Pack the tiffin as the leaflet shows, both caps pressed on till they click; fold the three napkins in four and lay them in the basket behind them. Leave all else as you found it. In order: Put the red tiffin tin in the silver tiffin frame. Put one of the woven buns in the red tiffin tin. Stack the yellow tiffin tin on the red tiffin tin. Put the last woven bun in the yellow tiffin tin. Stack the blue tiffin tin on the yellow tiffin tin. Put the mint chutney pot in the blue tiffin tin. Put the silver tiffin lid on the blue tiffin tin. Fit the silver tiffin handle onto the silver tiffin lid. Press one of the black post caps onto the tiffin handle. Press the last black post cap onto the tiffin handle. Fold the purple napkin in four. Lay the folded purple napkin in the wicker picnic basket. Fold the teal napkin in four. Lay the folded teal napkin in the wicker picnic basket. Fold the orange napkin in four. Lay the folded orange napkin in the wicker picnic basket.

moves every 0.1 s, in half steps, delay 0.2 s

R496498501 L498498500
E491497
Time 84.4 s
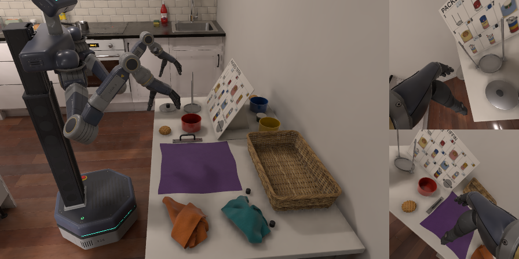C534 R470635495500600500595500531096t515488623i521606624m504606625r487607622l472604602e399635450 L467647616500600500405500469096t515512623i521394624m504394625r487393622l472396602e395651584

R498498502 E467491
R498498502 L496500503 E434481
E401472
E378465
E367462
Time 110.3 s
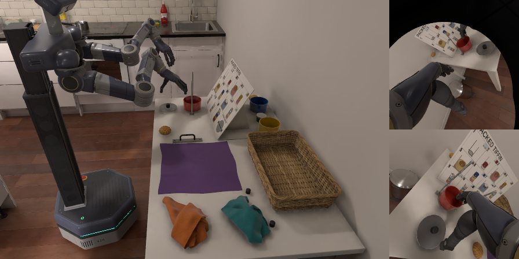C534 R471664590501600492600499498096t515479618i521615619m504616620r487616616l472613596e444633520 L452645657500600500420500560096t515512623i521394624m504394625r487393622l472396602e414617607

R492504428
R494502430496500500500
R494504430496500500500
R492504430496500500500e484502436
R492502430
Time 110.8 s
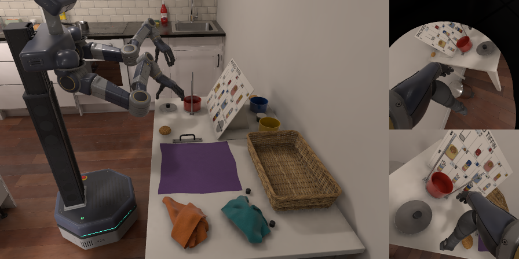C534 R469665571500599489600499498096t515479618i521615619m504616620r487616616l472613596e442636504 L452645657500600500420500560096t515512623i521394624m504394625r487393622l472396602e414617607

R494502430496500502500
R492504432
R492504432496500500500
R492502430
R492502430496500500500e462498439
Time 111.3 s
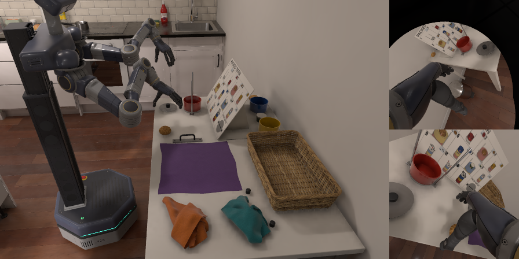C534 R467667552500599487600500498096t515479618i521615619m504616620r487616616l472613596e436638486 L452645656500600500420500560096t515512623i521394624m504394625r487393622l472396602e414617607

R494504432
R494502438496500500500
R493502448
R495500464
R497500478
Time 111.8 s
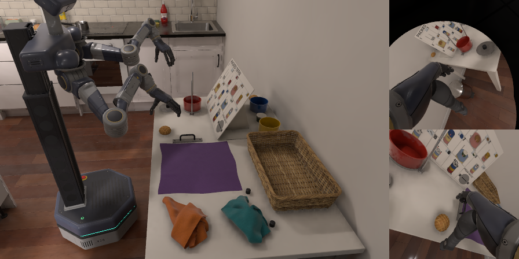C534 R466668534500599484600500498096t515479618i521615619m504616620r487616616l472613596e425640470 L452645656500600500420500560096t515512623i521394624m504394625r487393622l472396602e414617607

hold
R498498498498500500500
hold
hold
hold
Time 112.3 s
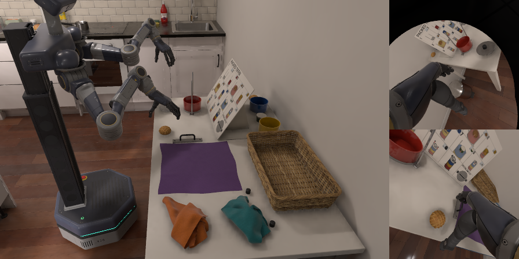C534 R465668529500599483600500498096t515479618i521615619m504616620r487616616l472613596e420640466 L452645656500600500420500560096t515512623i521394624m504394625r487393622l472396602e414617607

hold
hold
R498498502
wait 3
Rm500499500
Rt500502501i498497502m500481501r500492502l500499501
Rt500505504i496494504m500450491r500459501l501479510
Rt500509505i495492505m502438469r501433479l505443504
Ri496493503m503452457r502438453l507431475
Rm503477465r505467451l506452453
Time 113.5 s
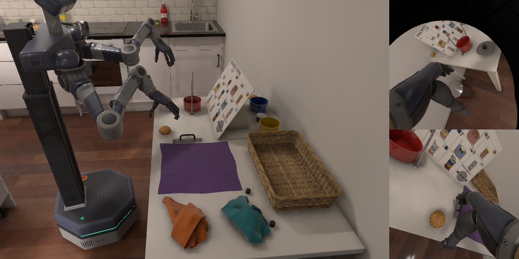C534 R466668530500598483600500498096t515480619i519613621m503592621r487602619l472607600e420640466 L452645656500600500420500560096t515512623i521394624m504394625r487393622l472396602e413617607

Rm501493483r502492475l504483461
Rm500498494l501499486
Rr500500496l501501496
hold
Rr500500497l500500498
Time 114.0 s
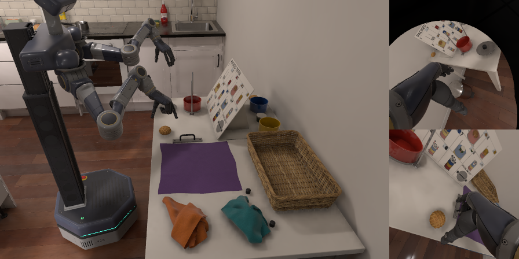C534 R466668530500598483600500498072t515488623i515606624m506544575r490540570l478538562e420640466 L452645656500600500420500560096t515512623i521394624m504394625r487393622l472396602e413617607

Rr500500499l500500499
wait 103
R498502502i500499500
R498508502t500502501i500498501
R496514500
R496520500t500504501i500497501
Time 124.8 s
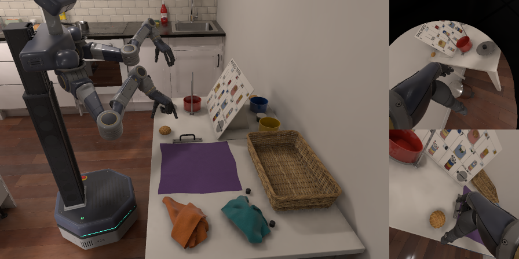C534 R466668530500598483600500498071t515488623i515605624m506543575r490540566l479539560e420640466 L452645656500600500420500560096t515512623i521394624m504394625r487393622l472396602e414617607

R498526500e492508498
R498530500t500504501i500497501e490508496
R498532500t500504501i500495501m500500499
R498532500t500507502i500491502m500500498r500500498l500500498
R496530500t500501500i500498500m500500499r500501500l500499500
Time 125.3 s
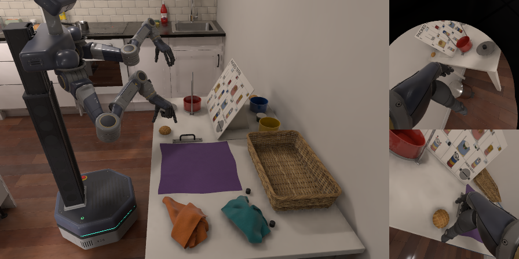C534 R465674530500598483600500498065t515492624i515602625m506543575r490540566l479539560e418643465 L452645656500600500420500560096t515512623i521394624m504394625r487393622l472396602e413617607

R496530500t500503501i500497501r500500499l500500499
R498528502t500497499i500501499m500500501r500500501l500500501
R498524500t500501499i500499499
R498516500t500500499i500500499
R498508500t500502499
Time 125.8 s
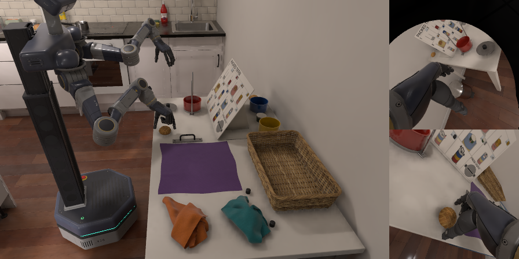C534 R465683530500598483600500498057t515497626i515595626m506543573r490540565l479539559e415647465 L452645656500600500420500560096t515512623i521394624m504394625r487393622l472396602e414617607

Rt500502500i500496500
Rt500507501i500491501m500500497r500500498l500500498
Rt499500500i500501500m500500501r499500500l501500500
Rm500500501
Rt500500499i500499499r500500501l500500501
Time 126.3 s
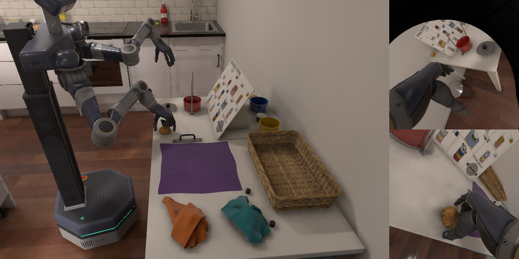C534 R465686529500598483600500498052t516500625i515591626m506543573r490540566l478539559e414648465 L452645656500600500420500560096t515512623i521394624m504394625r487393622l472396602e414617607

Rt500503500i500497500
Rt500504500i500496500
Rt500505500i500495500
Ri500496500
Rt500504500i500496500
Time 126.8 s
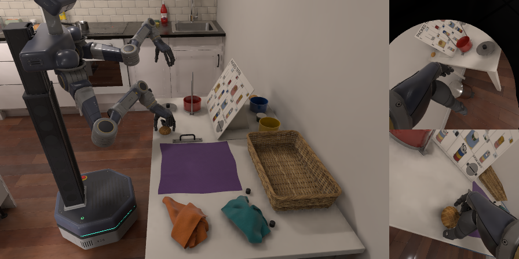C534 R465686530500598483600500498049t515502625i515590626m506543574r490540566l478539559e414648465 L452645656500600500420500560096t515512623i521394624m504394625r487393622l472396602e414617607

Rt500504500i500495500
Rt500504500
Rt500504500i500496500
Rt500503500i500495500
Rt500504500i500495500
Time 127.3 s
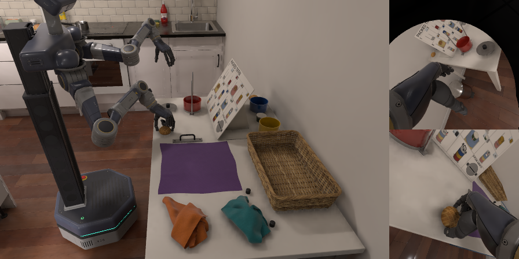C534 R465686530500598483600500498039t515508625i515582626m506543574r490540566l478539559e414648465 L452645656500600500420500560096t515512623i521394624m504394625r487393622l472396602e414617607

Ri500495500
Rt500501500i500498500
Rt500506499i500494499m500500498r500500498l501500499
Rt501508499i501492499m500500497r500500497l501500497
Rm500500497
Rt501510499i501491499m500500497r500500497l501500497
Rm500500497r500500497
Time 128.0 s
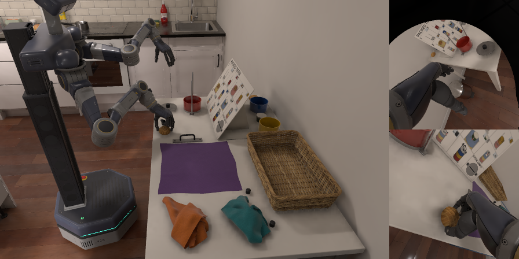C534 R465686530500598483600500498034t515512624i515578625m506544573r490540564l479539558e414648465 L452645656500600500420500560096t515512623i521394624m504394625r487393622l472396602e414617607

Ri500490499m500500497l501501498
Rt500509500m500500497r500500497l500500498
R498492502
R498484504m500500497r500501497l500500498
R498470506e518484504
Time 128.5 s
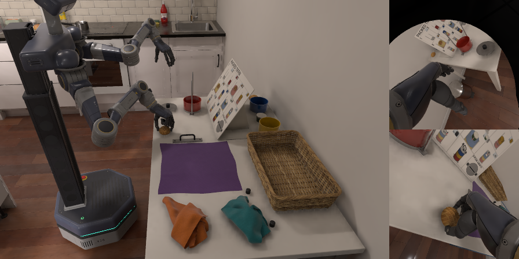C534 R465686530500598483600500498032t515513624i515576625m506544568r490540560l479539554e414648465 L452645656500600500420500560096t515512623i521394624m504394625r487393622l472396602e414617607

R498458510m500500497l500501498e526478507
R498452518t500509499m500501498r499501498e532480515
R501450528e541480527
R503462542e547482539
R503476554m500501499r500502499l500501499e549488549
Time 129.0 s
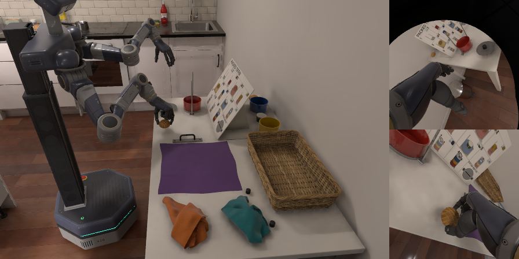C534 R466676533500599483600500498031t515513625i515576625m506544564r490541557l479540552e419644467 L452645656500600500420500560096t515512623i521394624m504394625r487393622l472396602e413617607

R504486560e547492555
R504490562e543492557
R504490560e539492557
R504490560e535490557
R504490560
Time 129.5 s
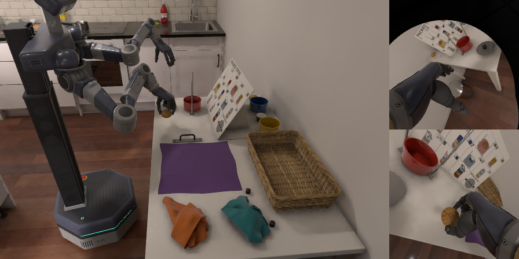C534 R467671548500598483600500498031t515514624i515575625m506545563r490543556l478541551e431641480 L452645657500600500420500560096t515512623i521394624m504394625r487393622l472396602e414617607

R504490560
R504490560
R504490562
R504490560e519484558
R504490560e517482556
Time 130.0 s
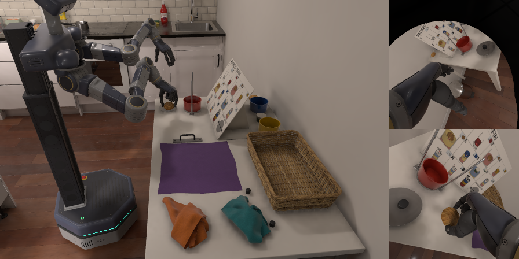C534 R469669564499598482600500498031t515514624i515575625m506545563r490543556l478541551e440638496 L452645657500600500420500560096t515512623i521394624m504394625r487393622l472396602e414617607

R504490560502498500500
R506490560
R507492558
R513492556
R527492547
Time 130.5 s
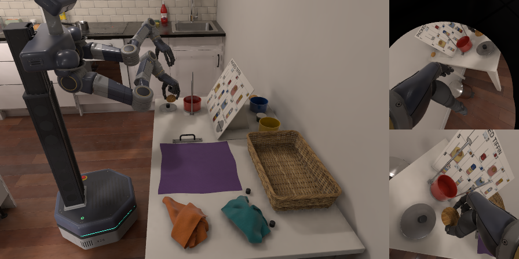C534 R471666581499599483600501499031t515514624i515575625m506545563r490543556l478541551e444635512 L452645657500600500420500560096t515512623i521394624m504394625r487393622l472396602e414617607

R541494535e503480534
R552496519e503482520
R556498505e502488510
R558500499e502490506
R560498498e502488508
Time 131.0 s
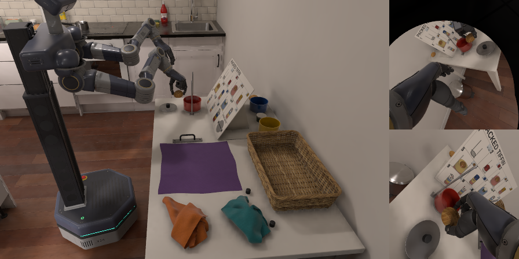C534 R482665591499598483600501499031t515514624i515575625m506545563r490543556l478541551e445630523 L452645657500600500420500560096t515512623i521394624m504394625r487393622l472396602e413617607

R560500498
R554504499t499508499i502493499l500501500
R538516497
R522528497
R508528500
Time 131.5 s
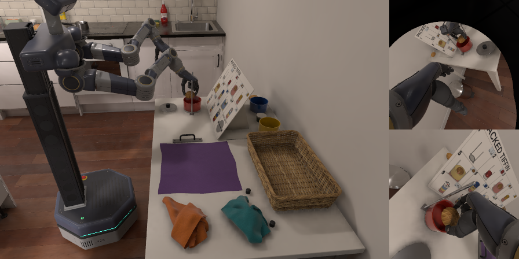C534 R498666590499599483600501499031t514514624i515575625m506545563r490543556l478542550e445628525 L452645657500600500420500560096t515512623i521394624m504394625r487393622l472396602e413617607

R500518500
R498508498
hold
Rt502508499i500493499
hold
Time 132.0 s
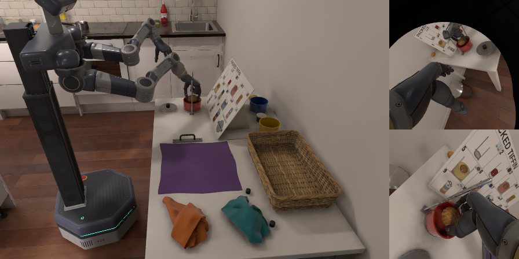C534 R500672590500599483600500499031t514515624i516575625m506545563r490543556l478542551e444630526 L452645657500600500420500560096t515512623i521394624m504394625r487393622l472396602e413617607

hold
hold
R498500500
R498504500
R496508500
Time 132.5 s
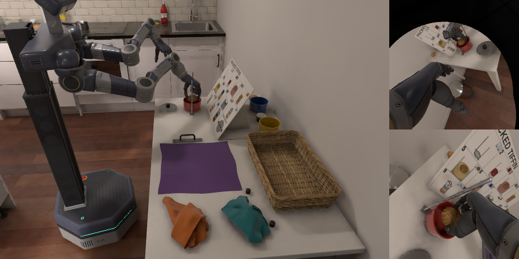C534 R500672590500599483600500499031t515515624i516575625m506545563r490543556l478542551e444630526 L452645657500600500420500560096t515512623i521394624m504394625r487393622l472396602e413617607

R496510498
R498510498
R498508498500502500500
R498508498
R498510500
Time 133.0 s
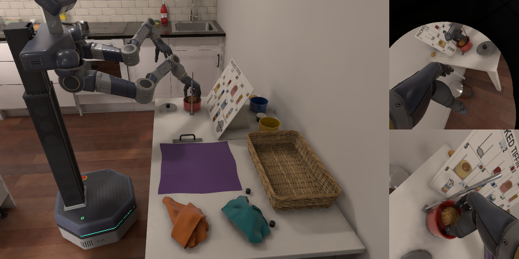C534 R500675590500599483600500499030t515515624i516575625m506545563r490543556l478542551e444632525 L452645657500600500420500560096t515512623i521394624m504394625r487393622l472396602e413617607

R498510500
R498510498
R498510498
R498510498
R498510498e500500500
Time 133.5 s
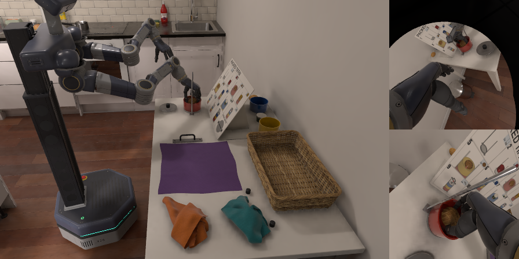C534 R500678590499599483600500498030t515515624i516575625m506545563r490543556l478542551e444633526 L452645657500600500420500560096t515512623i521394624m504394625r487393622l472396602e413617607

R498510498e500500500
R498508498e500500504
R498510498498500500500
R498510498
R498510500
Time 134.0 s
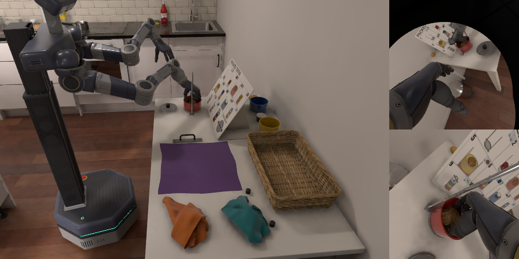C534 R500681590499599483600500498030t515515624i515575625m506545563r490543556l478542551e444634525 L452645657500600500420500560096t515512623i521394624m504394625r487393622l472396602e414617607

R498508500
R498510498
hold
R498498498
hold
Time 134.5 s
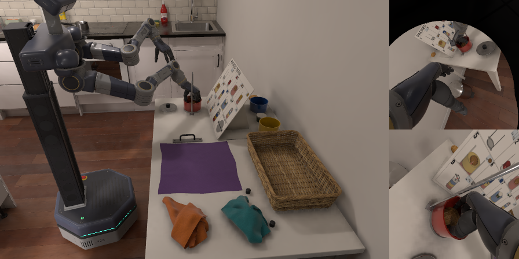C534 R500683590500598483600499498030t515515624i515575625m506545563r490543556l478542551e443635526 L452645657500600500420500560096t515512623i521394624m504394625r487393622l472396602e413617607

hold
hold
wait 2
Rt501504500i500496500
Rt500501500i500499500
Rt500499500i500501500
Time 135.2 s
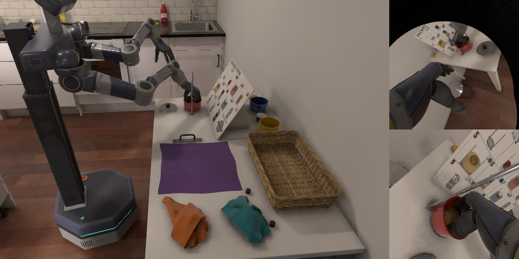C534 R500682590500598482600500498030t515515624i515575625m506545563r490543556l478542551e443635526 L452645657500600500420500560096t515512623i521394624m504394625r487393622l472396602e414617607

Rt499497500i500502500
Rt500496500i501504500
Rt500493500i501508500m500499502r500499501l500499501
Rt500492499i500509499m500499505r500499502l501497503
Rt500491499i500510499m500500506r500498506l500499504
Rt499490500i499511499m500500506r500499504l501498504
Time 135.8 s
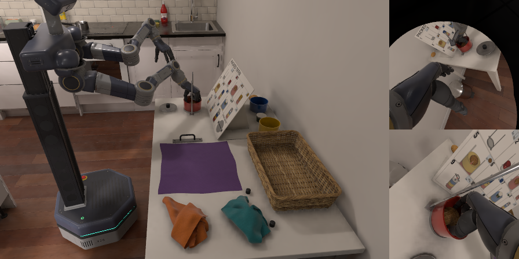C534 R500682590500598482600500498031t515515625i516577626m506545563r490543556l478542551e443635526 L452645657500600500420500560096t515512623i521394624m504394625r487393622l472396602e413617607

Rt499488500i499512499m500500506r500499506l501499505
Rt499487499i499513498m500499505r500499505
Rt500486498i500513498l500500504
Rt500485498i500514498r500500502l500500502
Rt500483498i500516498
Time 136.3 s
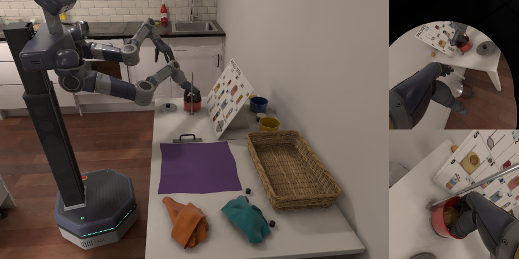C534 R499682590500598482600500498031t515515625i515578626m506544573r490540564l479539557e443635526 L452645657500600500420500560096t515512623i521394624m504394625r487393622l472396602e413617607

Rt500481498i500517498
Rt500479498i500518498
Rt499477498i500519498
Rt499475497i500519497
Rt499474497i500520497
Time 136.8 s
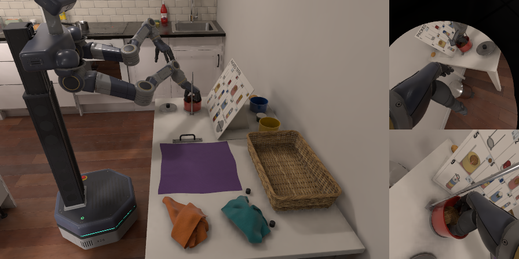C534 R499682590500598482600500498029t516517624i515579626m506544574r490540566l478539559e443635526 L452645657500600500420500560096t515512623i521394624m504394625r487393622l472396602e413617607

Rt499473496i500520496
Rt500473496i500522496
R498498500t500472496i500513498
R498490500t500487499i500499499
R498478500t499494500i500492499m500500497r500500497l501500497
R498462500
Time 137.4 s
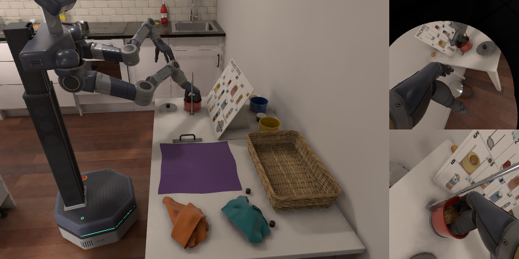C534 R499682590500598482600500498029t516517625i515578626m506544574r490540566l478539559e443635526 L452645657500600500420500560096t515512623i521394624m504394625r487393622l472396602e413617607

R498448498t499500500i500497500m500500497r500500497
R494440498t500499500i500512501m500500502r500500502l500500502
R486440498r500500502l500500502
R466452499t500499499m500500503r500500502e506476496
R448466499r500500501l500500501e504488492
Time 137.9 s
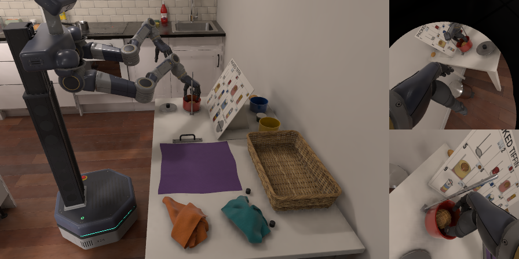C534 R499672590500598482600500498032t515511625i515574625m506544571r490540563l479539557e444630526 L452645657500600500420500560096t515512623i521394624m504394625r487393622l472396602e413617607

R438478500r500500501e500502492
R436484500e500504496
R434488502
R434488500
R436486492
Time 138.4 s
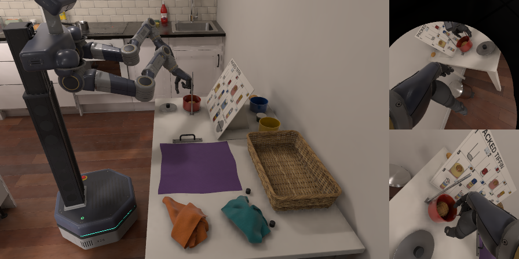C534 R486663590500598483600500498038t515511624i515583626m506544574r490540566l479539559e445628523 L452645657500600500420500560096t515512623i521394624m504394625r487393622l472396602e413617607

R441486478502498500500
R457484459506496502500e501504454
R471484445506494502500e502490434
R478484437506494502500e502472420
R480484434508494502500e498460414
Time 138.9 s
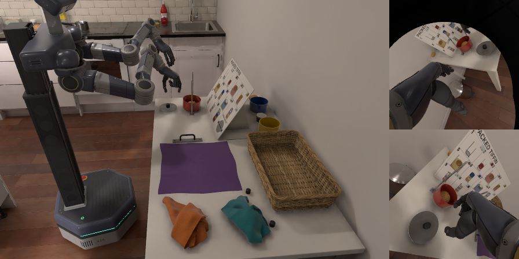C534 R471659586500599485600500500038t515511624i515583626m506544574r490540566l479539559e445630518 L452645657500600500420500560096t515512623i521394624m504394625r487393622l472396602e414617607

R480484436508494502500e492456410
R478484437506492502500e484458414
R478484437506492502500e476470415
R478486437508494502500e470492421
R480484436508494502500e464508425
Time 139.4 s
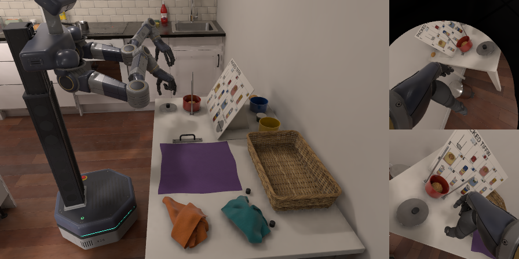C534 R465655569501600492600500506038t515511624i515583626m506544574r490540566l479539559e443620494 L452645657500600500420500560096t515512623i521394624m504394625r487393622l472396602e413617607

R482484440506494502500e460512427
R483486446506494500500
R483490456504494500500
R489492470502496500500
R496494486502498500500
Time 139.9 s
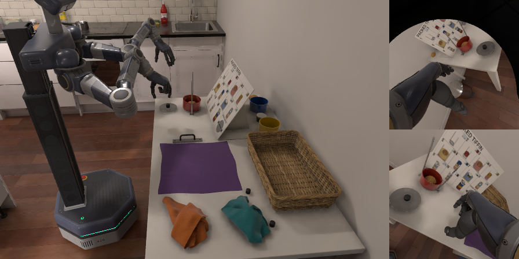C534 R460651552500600499599500512038t515511624i515583626m506544574r490540566l479539559e433621474 L452645656500600500420500560096t515512623i521394624m504394625r487393622l472396602e413617607

R496498496
hold
hold
R500500506500502500500
R502504514
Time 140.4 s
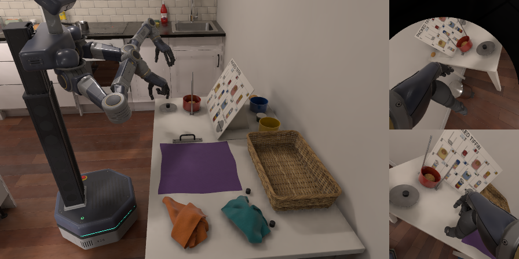C534 R459651548500600500599500514038t515511624i515583626m506544574r490540566l479539559e429623469 L452645656500600500420500560096t515512623i521394624m504394625r487393622l472396602e413617607

R505512530500504500500
R507516544500506500500
R509520554500506500500e535496551
R510524560500508500500
R510524562500508500500
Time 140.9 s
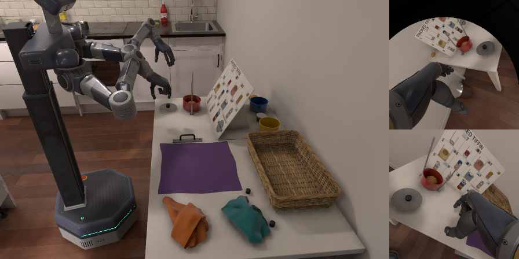C534 R461654555500600500599500511038t515511624i515583626m506544574r490540566l479539559e433623475 L452645656500600500420500560096t515512623i521394624m504394625r487393622l472396602e413617607

R512524562500508500500
R512524562500508498500
R512524562500506498500e522502565
R512524562500506500500e518504566
R512524560500508500500e514508566
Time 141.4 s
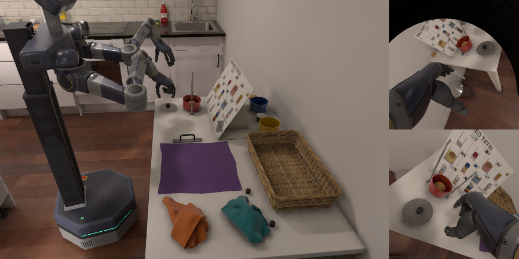C534 R465661572499600500600501503038t515511624i515583626m506544574r490540566l479539559e442624492 L452645657500600500420500560096t515512623i521394624m504394625r487393622l472396602e413617607

R513530558500506500500e510510560
R517534552502506498500e505512550
R519536538e501516538
R521534525e499516526
R516526516e498512516
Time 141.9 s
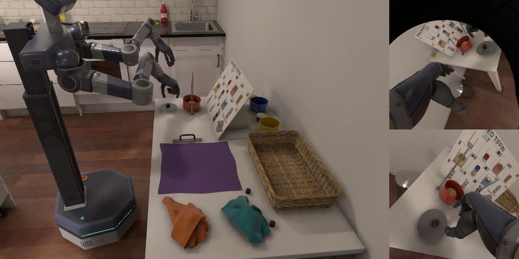C534 R469669588499600500600501497038t515511624i515583626m506544574r490540566l479539559e446625509 L452645657500600500420500560096t515512623i521394624m504394625r487393622l472396602e413617607

R508516508e500504506
R502506502e500502504
hold
hold
hold
